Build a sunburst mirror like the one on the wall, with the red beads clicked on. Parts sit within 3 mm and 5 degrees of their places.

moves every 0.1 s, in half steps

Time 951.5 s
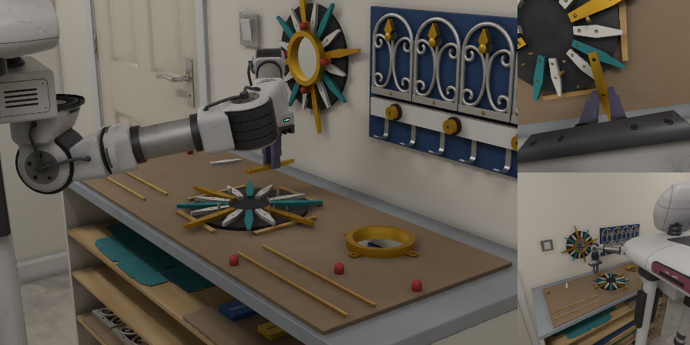C517 R506632672501600500437501578018e493585583

R540524435499480502500
R523524462499488502500
R511516485
R502506495
hold
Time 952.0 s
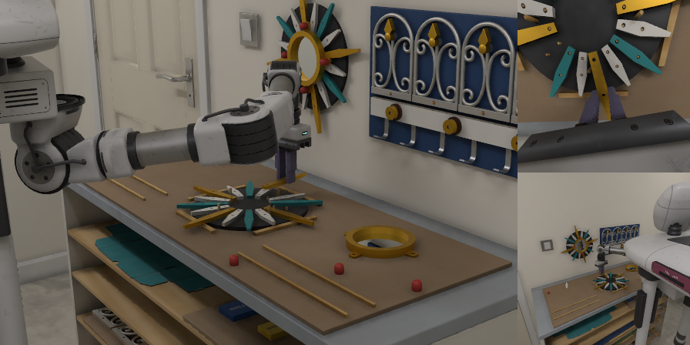C517 R512637662500600500430501571018e493588575

R500500500
hold
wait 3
R500510500501500498500
R500522500
R500526500
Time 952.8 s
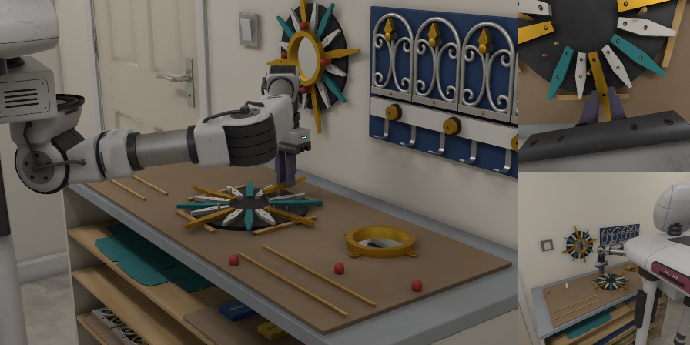C517 R512640662501600500430501571018e493589574

R500522500
R500518500
R500516500
R500510500
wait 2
R500502500500500500510
R500502500500500500508
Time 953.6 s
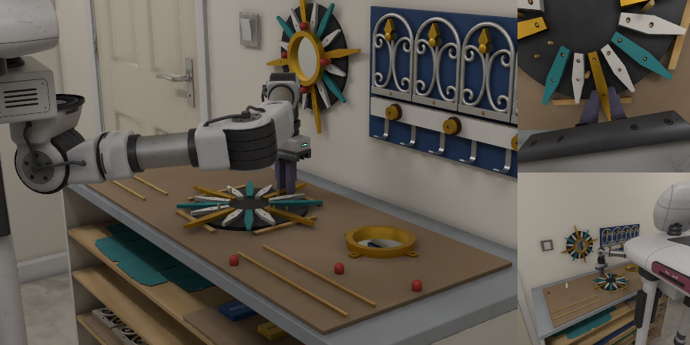C517 R512643662501600500430501571018e493591574

hold
hold
hold
hold
R500492500e501504503
R500476500
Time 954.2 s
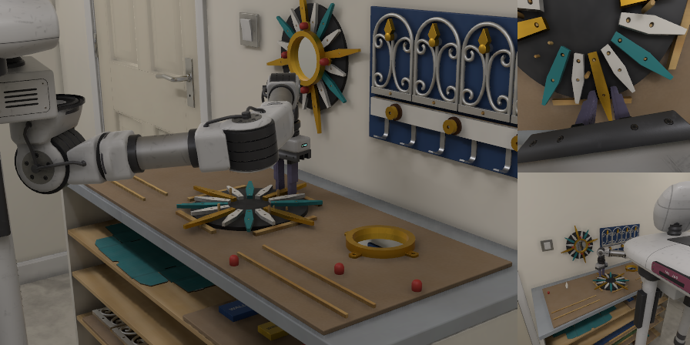C517 R512643662501600500430501571026e493591574

R495462511500502500500
R484450530500504500500
R471452555500510500504
R461462579500514500500
R452474594500518500500
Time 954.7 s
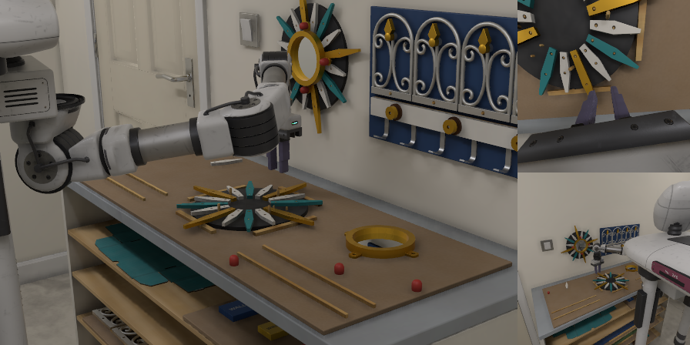C517 R507632672501600500435501576026e493586584

R449484600500520500500
R447490601499520502500
R447494601499520502500
R447498599500520500500
R449502600503518499500
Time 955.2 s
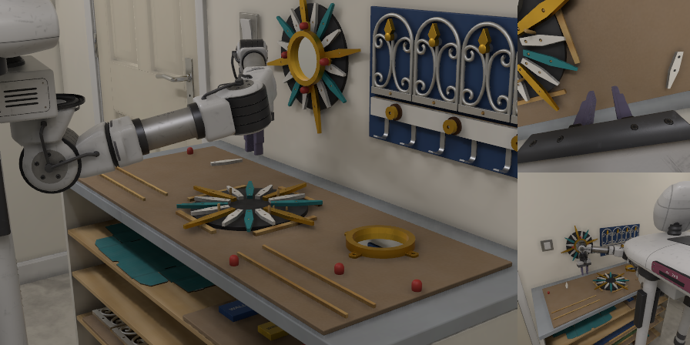C517 R493629699500600499450501586030e490582610

R449506600503518499500
R449510600500520500500
R447516599500520500500
R449524596502518501500
R460530576502514501500
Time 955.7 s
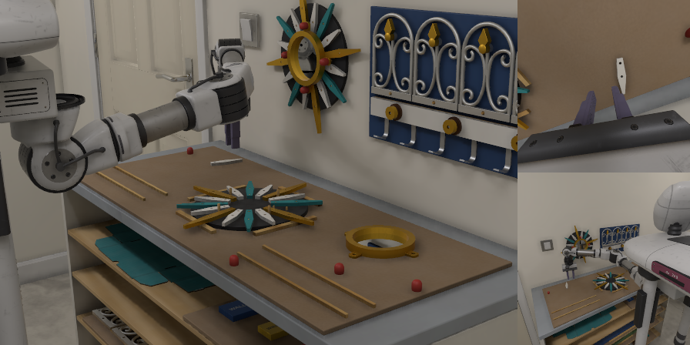C517 R481632723500600499464501593030e479584636

R475530550
R489524524501504498500
R497512507
hold
hold
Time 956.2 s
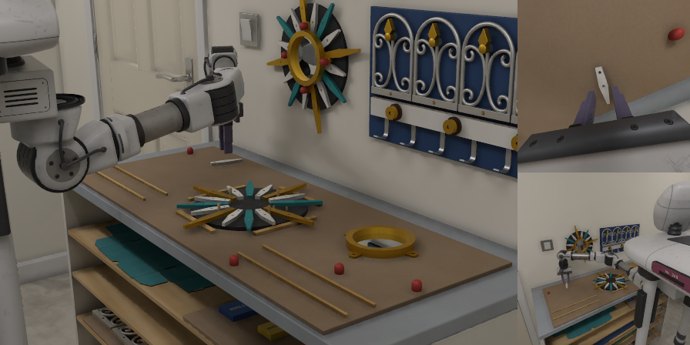C517 R476637732500600500469500595030e474586643

hold
hold
hold
R502518501500498500500
R504534502500496500500
R504540502
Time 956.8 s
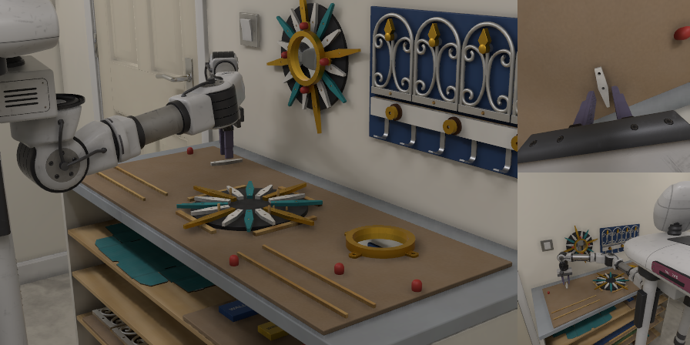C517 R477642732500600500468500595030e475588643

R502532501
R500518500
R500506500501500498500
hold
R500500500500500500470
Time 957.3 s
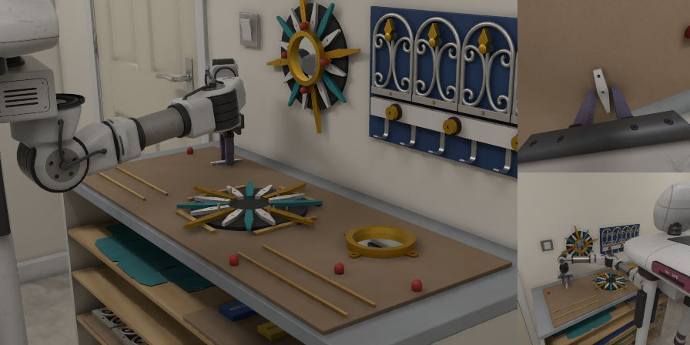C517 R477645732501600500467500595030e475590642

hold
hold
hold
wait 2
R500496500
R501484498
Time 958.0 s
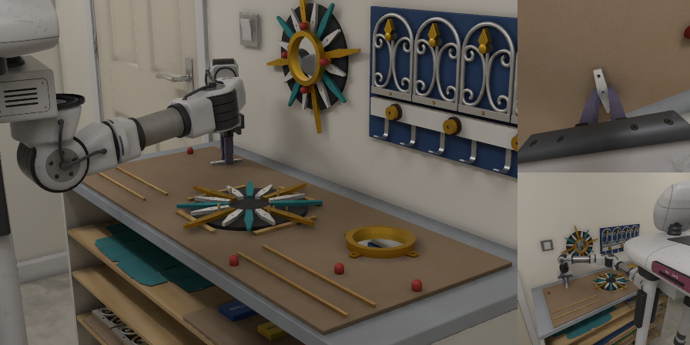C517 R477645732501600500467500595018e475590642

R503470493
R513456466500506500500
R524452436500512500500
R534458412500518500500
R537466402499520502500
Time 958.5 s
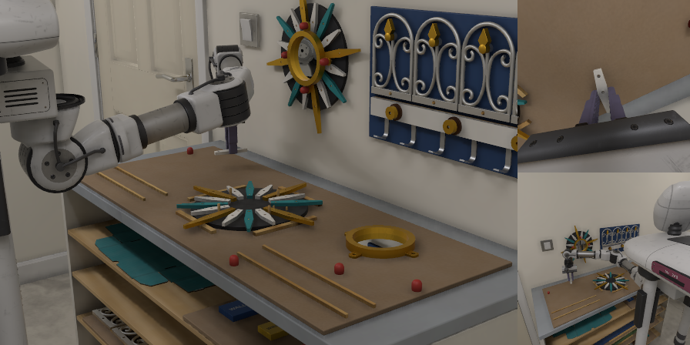C517 R481635721501600501475500597018e482584631

R536476398499522502500
R537482396499524502500
R538488394498524499500
R539492393498524499500
R538494394499522502500e519502397
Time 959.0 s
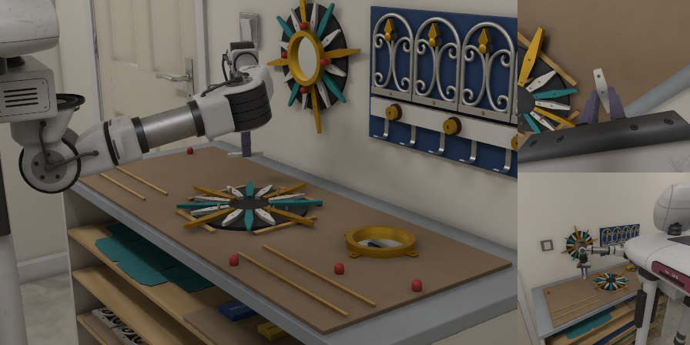C517 R491630693502600500495500600018e491581604

R540496395499522502500e513506396
R540498395499524502500
R538500394500524500500
R538502394500522500500
R538506394498522499500
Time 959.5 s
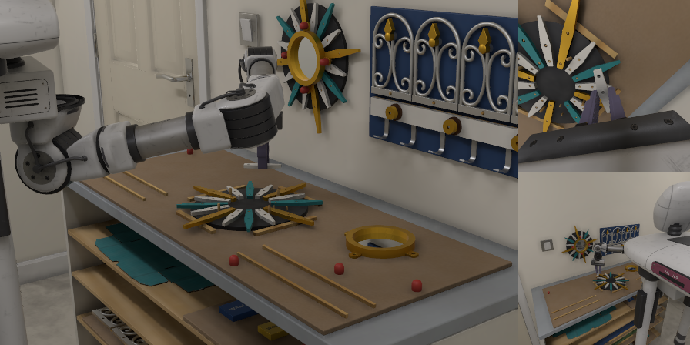C517 R501630665501600501516499599018e492582576

R540508395497524501500
R540512395499524502500
R536516398500520500500
R533522405500518500500
R526524433498514499500
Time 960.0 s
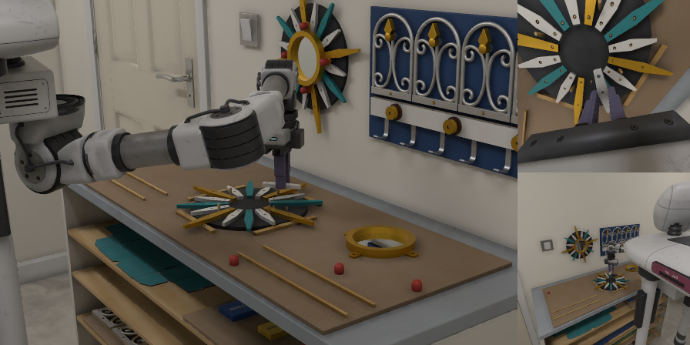C517 R510633638501600500535499594018e486584552

R516522459500508500500
R507514484
R502504495
hold
R500500500
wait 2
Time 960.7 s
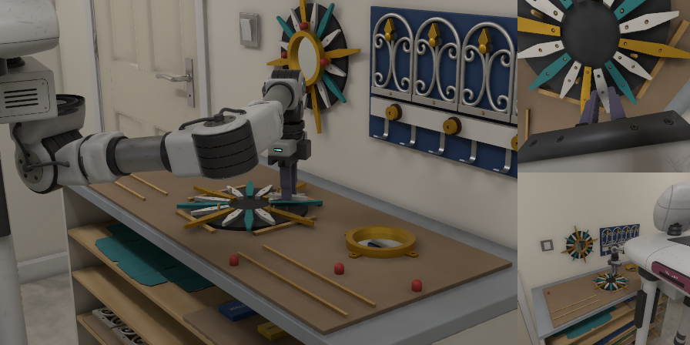C517 R512637633501600500538499592018e484586547

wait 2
R500510500
R500522500498500499500
R500526500
R498524499
R500520500
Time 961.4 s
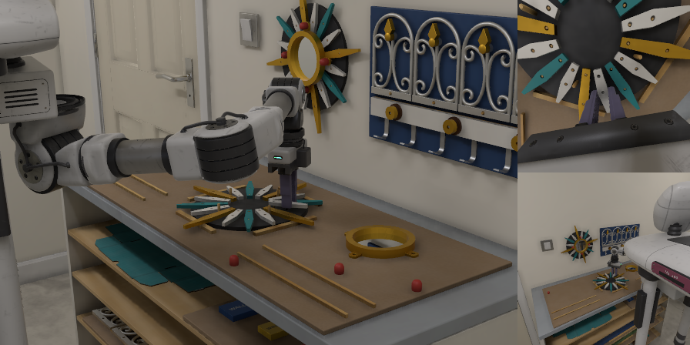C517 R512641633501600500538500592018e484588547

R500516500
hold
hold
R500504500500500500510
R500504500500500500507
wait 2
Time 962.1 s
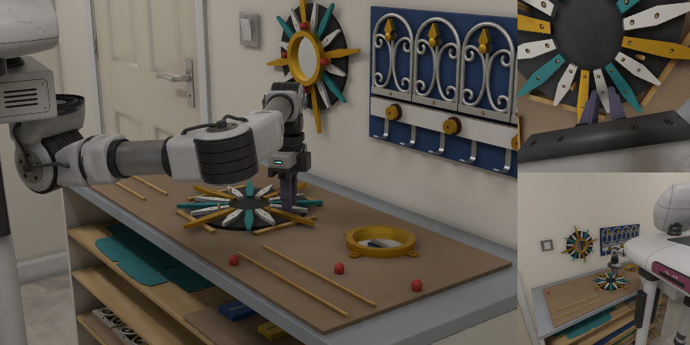C517 R512643633501600500539500592022e484589547

hold
hold
R500498500
R500484500
R501468498
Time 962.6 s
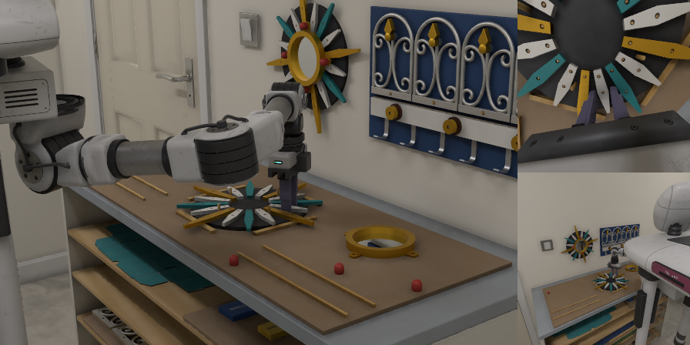C517 R512642633501600500538500592025e484588547

R514456489500498500500
R532452477500494500506
R555458459500488500500
R574470445500482500500
R585482437501480503500
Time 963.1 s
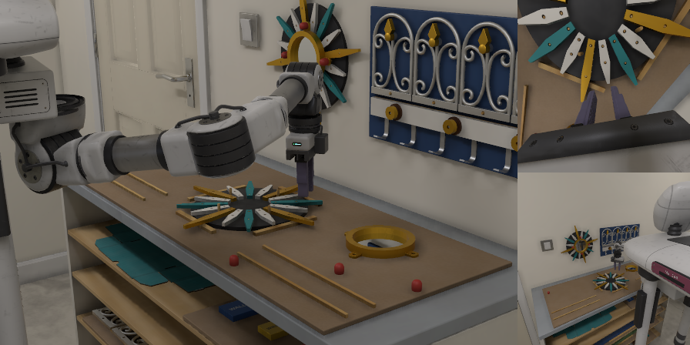C517 R522632624501600500531500595031e482584545

R587490436502478501500
R586498435500478500500
R586506435498478499500
R584516439498480499500
R577522444500482500500
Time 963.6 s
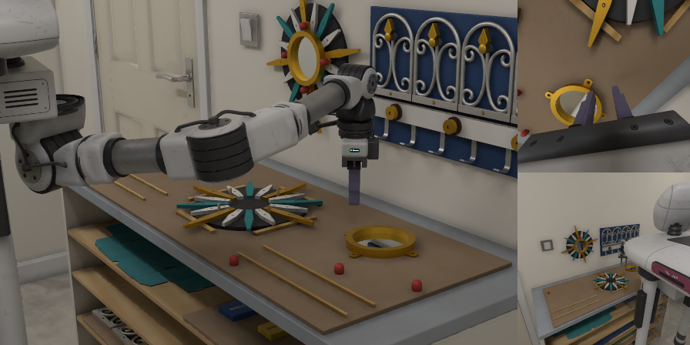C517 R545632607500600500512500599031e482586544

R555524459500488500500
R532524477501492498500
R515516491
R503506497
hold
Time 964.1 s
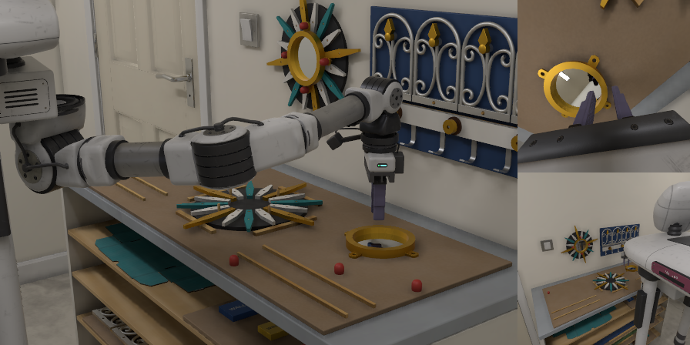C517 R553636601500600501505499600031e483589545

hold
hold
hold
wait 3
R500518500498498499500
R498534499
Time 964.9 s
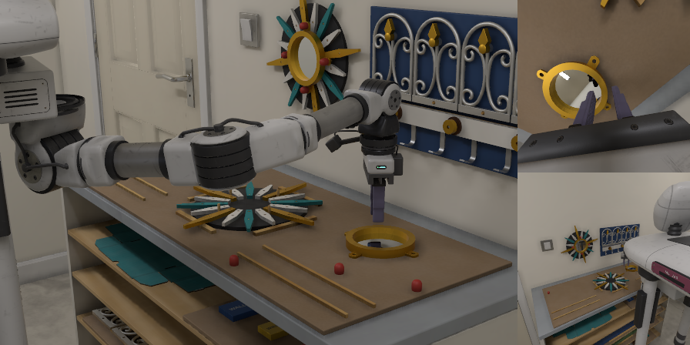C517 R553638601500600500504500600031e483589545

R498540499498498499500
R501532498
R500518500
hold
hold
R500500500500500500469
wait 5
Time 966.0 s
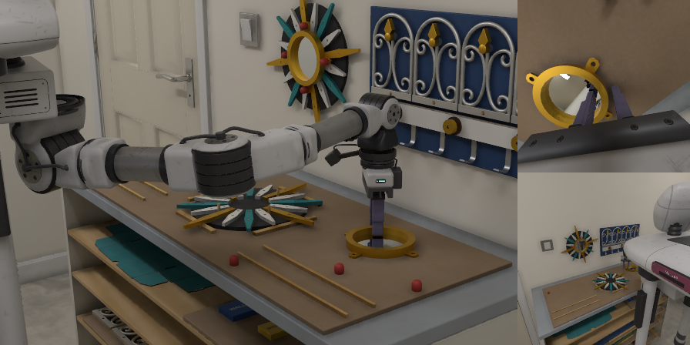C517 R553644601501600499504501600031e483592544

hold
hold
hold
hold
R500498500
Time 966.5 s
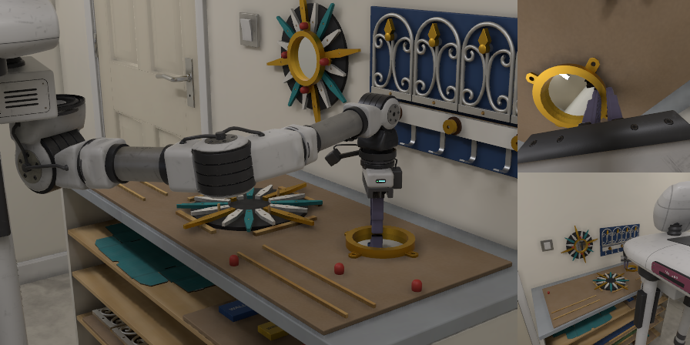C517 R553644601501600499504501600012e483592544

R500486500
R496468505
R475450522500502500500
R454442541500504500500
R435448557498504499500
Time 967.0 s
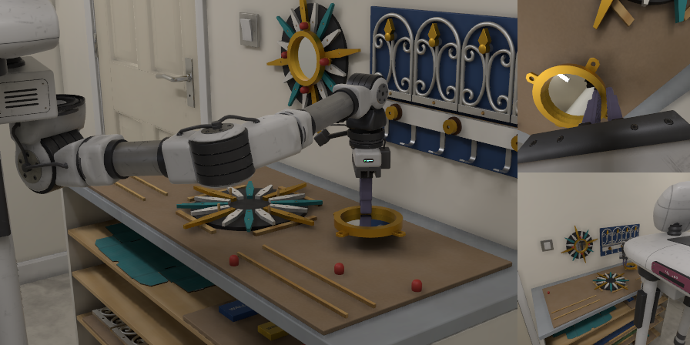C517 R546634607501600500506500600011e483588544

R426460568500506500500
R420474572499506502500
R419480574499506502500
R417486575500506500500
R417492575500506500500e513500525
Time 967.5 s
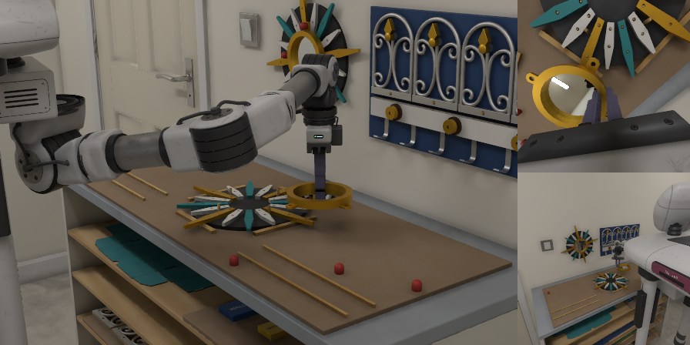C517 R525628626502600499512500599011e483583547

R417496575500506500500e515500531
R418500575499506502500e516494538
R417504575499506502500e515488544
R417510575500506500500
R420516572500506500500
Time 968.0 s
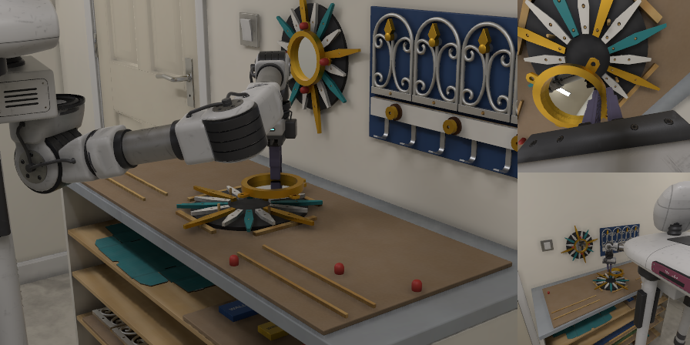C517 R504629646502600499518500598011e488581557

R427520566502506501500
R448524547
R468522527499502502500
R486514511
hold
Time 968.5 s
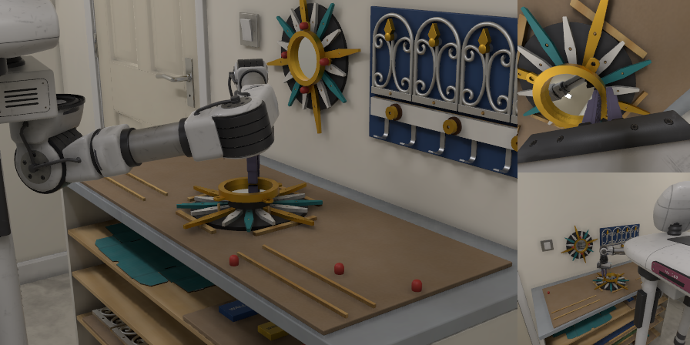C517 R494634655501600500520500598011e490582566

hold
hold
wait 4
R500508500
R500516500
R500520500498500499500
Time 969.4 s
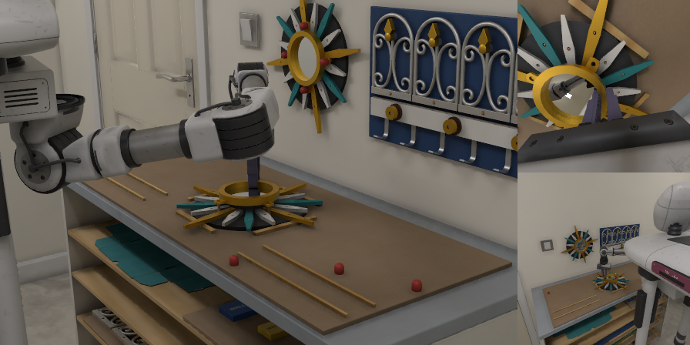C517 R494637655501600500520500598011e491583566

R502518501
R500518500
R500514500
R500508500
hold
hold
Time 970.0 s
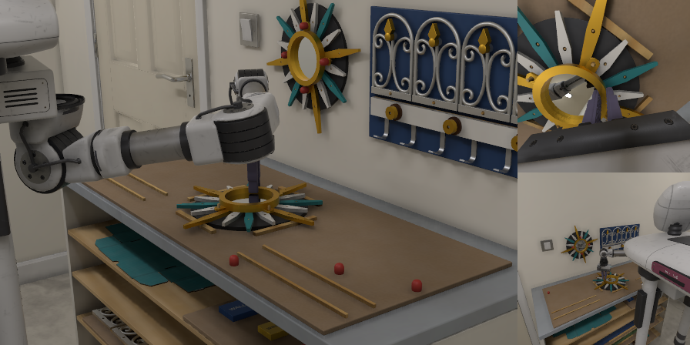C517 R494640656501600499520500598011e491585566

R500504500501500498513
hold
hold
hold
hold
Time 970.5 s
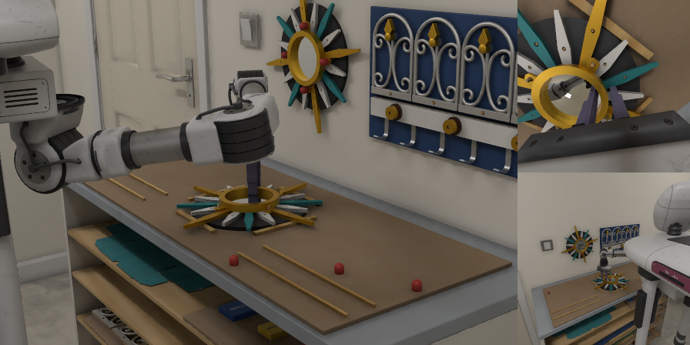C517 R494640656501600500520500598025e491585566

hold
R500492500
R500476500
R507464490
R517460471500504500500
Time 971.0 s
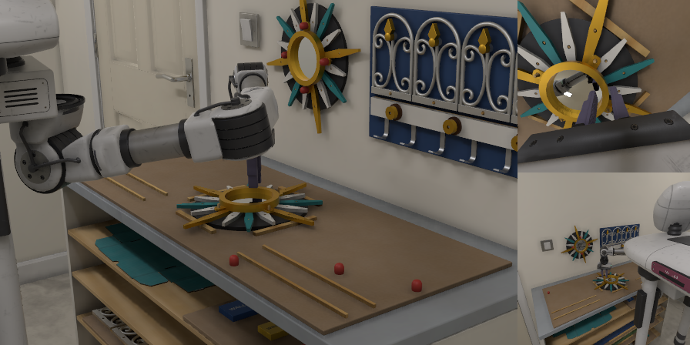C517 R495635654502600500520500598024e490583565

R531464446499506502508
R544470425499508502500
R552478412500512500500
R556484404500514500500
R554490403500512500500
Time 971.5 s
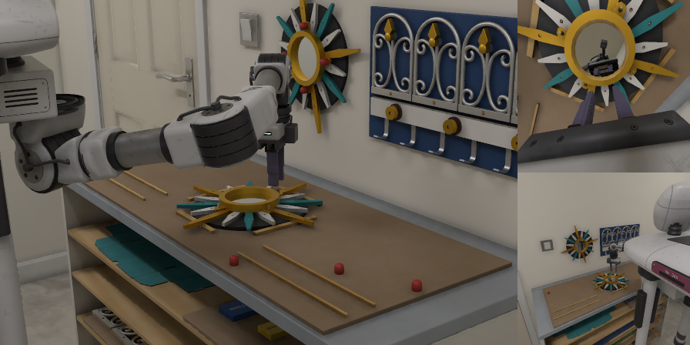C517 R507629632501600500530500595032e484581549

R554492403500512500500
R555494406500512500500
R556494404500512500500
R556496404500512500500
R556498404500514500500
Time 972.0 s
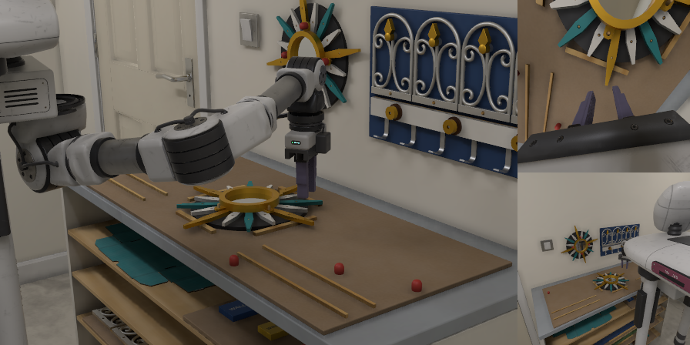C517 R521627607501600500540500592032e475583533

R555500406500514500500
R555500406498512499500
R556502404498512499500
R556504404500512500500
R556504404500514500500
